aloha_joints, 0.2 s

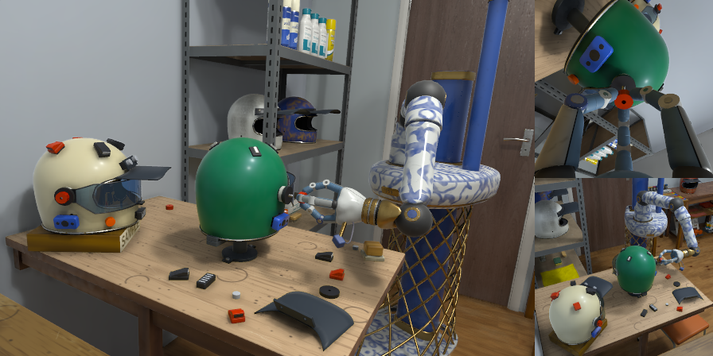R joints -31 76 -1 70 100 -96 -49, 613 43 195, 34 -94 0, 25 9 96, 21, tips 0 -18 146, 16 9 145, -16 9 145. Torso joints 587. Base. Camera 1253 650 429, -63 -74 -21, -77 64 5
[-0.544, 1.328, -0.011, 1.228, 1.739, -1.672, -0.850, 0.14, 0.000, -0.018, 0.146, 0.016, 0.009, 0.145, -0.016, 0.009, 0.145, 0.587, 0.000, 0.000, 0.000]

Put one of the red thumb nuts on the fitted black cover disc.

[-0.540, 1.326, -0.012, 1.234, 1.736, -1.667, -0.846, 0.04, 0.000, -0.005, 0.140, 0.000, -0.001, 0.136, 0.001, -0.001, 0.136, 0.587, 0.000, 0.000, 0.000]
